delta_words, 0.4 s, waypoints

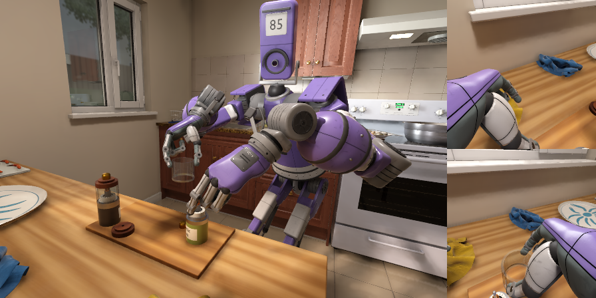R -100 154 541, 17 86 -48, -94 0 -33, 34, tips 15 14 124, 15 80 125, 7 45 63, -10 43 56. L -24 192 394, -39 87 31, 63 1 78, 47, tips 15 -4 124, 15 -89 125, 6 -44 74, -10 -40 66. Base. Camera 368, 1 21 98, 100 -3 0

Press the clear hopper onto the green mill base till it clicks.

R right 39 up 1 near 24 ccw 3 close 15t501518497i502483497m500500500r500500500 L right 0 close 1t500500500m500500500r500500500 B500500500
